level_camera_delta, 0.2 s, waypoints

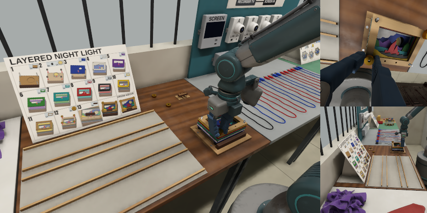R 237 420 457, 14 99 5, 89 -15 42, 23. Base. Camera 503, 3 59 81, 100 -5 0

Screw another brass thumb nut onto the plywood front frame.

R500500500500501500477 B500500500
